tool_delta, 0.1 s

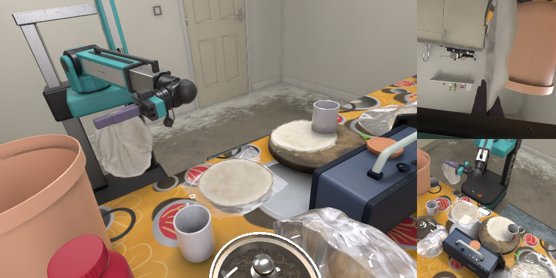R -321 248 581, -81 2 -59, 59 0 -81, 2. Camera 1246, -6 50 87, 99 12 0

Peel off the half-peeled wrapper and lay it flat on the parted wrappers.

R510486503504500500498
